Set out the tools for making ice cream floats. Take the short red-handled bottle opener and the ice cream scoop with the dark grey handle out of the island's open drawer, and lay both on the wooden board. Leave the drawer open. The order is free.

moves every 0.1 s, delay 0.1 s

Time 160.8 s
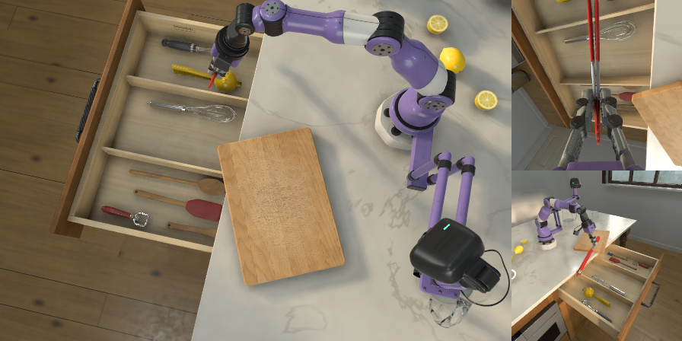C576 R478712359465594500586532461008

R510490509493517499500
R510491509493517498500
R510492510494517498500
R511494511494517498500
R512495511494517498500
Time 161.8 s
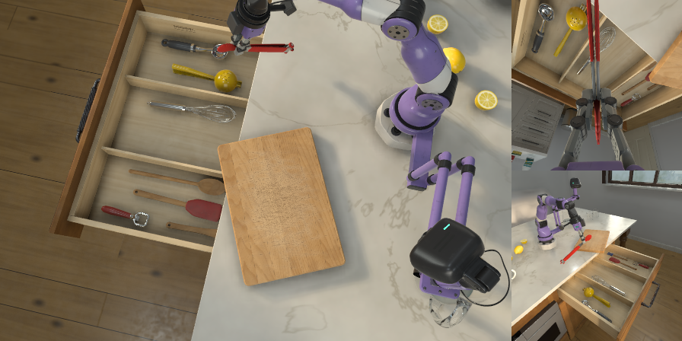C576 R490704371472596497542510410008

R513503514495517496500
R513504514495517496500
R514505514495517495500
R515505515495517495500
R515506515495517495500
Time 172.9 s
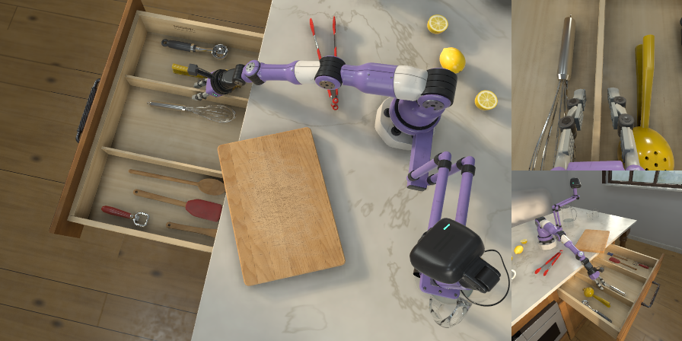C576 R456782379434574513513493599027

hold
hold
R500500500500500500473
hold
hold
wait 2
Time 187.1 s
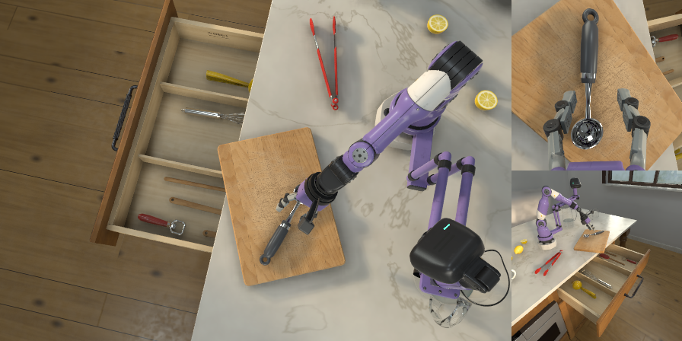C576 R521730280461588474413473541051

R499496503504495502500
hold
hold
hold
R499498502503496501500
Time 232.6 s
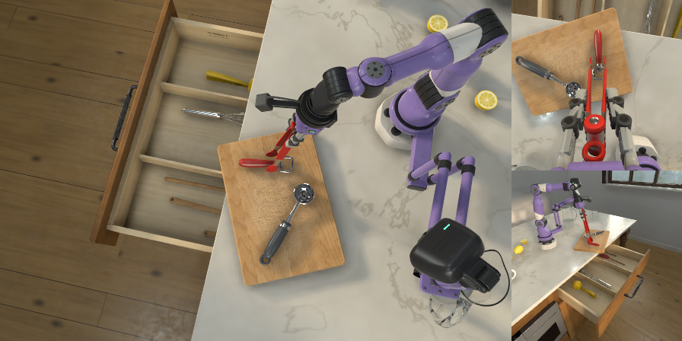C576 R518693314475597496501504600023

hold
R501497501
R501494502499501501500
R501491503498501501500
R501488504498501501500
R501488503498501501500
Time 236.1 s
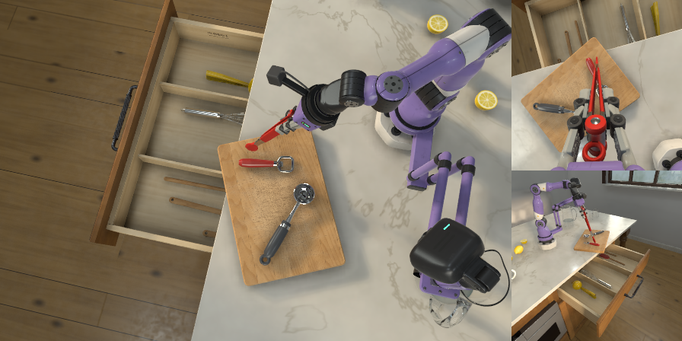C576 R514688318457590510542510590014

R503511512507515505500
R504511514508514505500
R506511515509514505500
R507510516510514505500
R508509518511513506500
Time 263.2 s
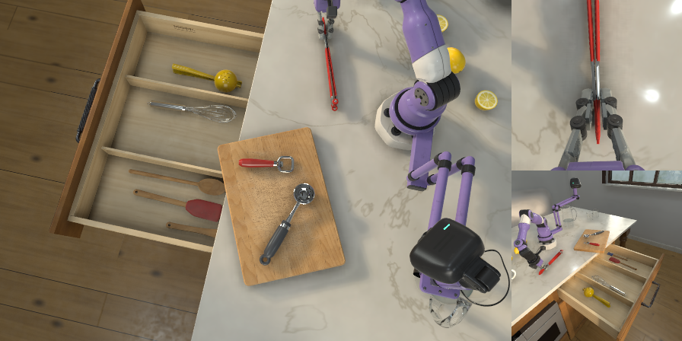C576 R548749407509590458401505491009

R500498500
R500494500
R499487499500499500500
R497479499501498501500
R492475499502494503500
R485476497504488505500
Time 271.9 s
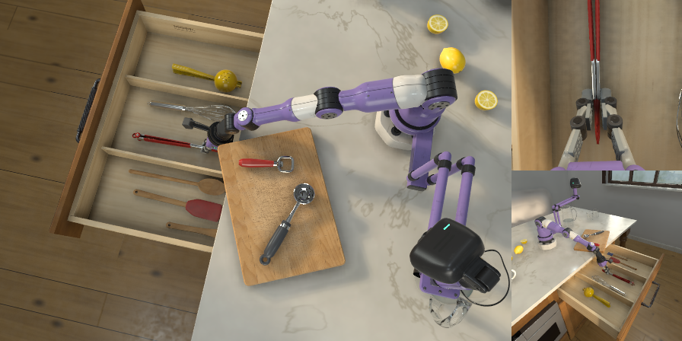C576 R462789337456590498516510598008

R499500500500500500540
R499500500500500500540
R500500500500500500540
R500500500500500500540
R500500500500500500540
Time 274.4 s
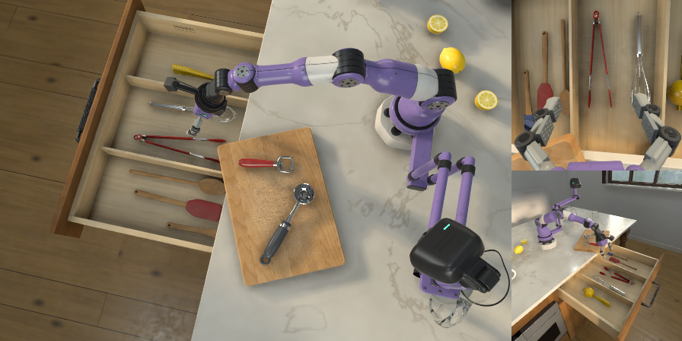C576 R460738342456590498516510598082

R500490502
R500497501
hold
hold
hold
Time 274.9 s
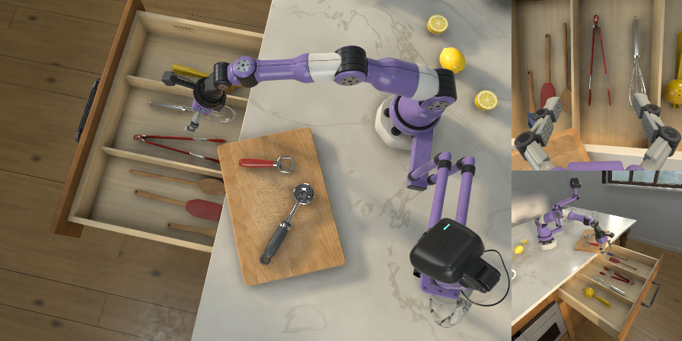C576 R461735342456590498516510598082

hold
hold
hold
hold
hold
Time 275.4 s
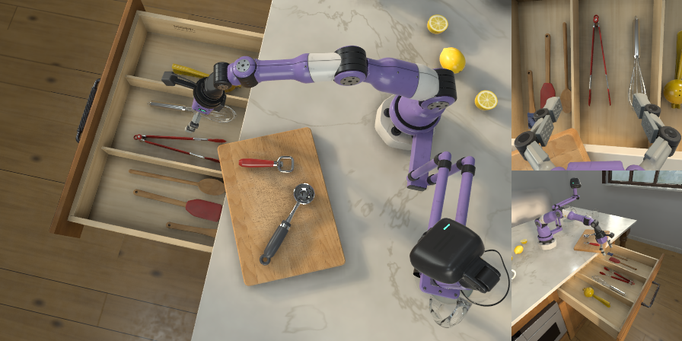C576 R461735342456590498516510598082

done
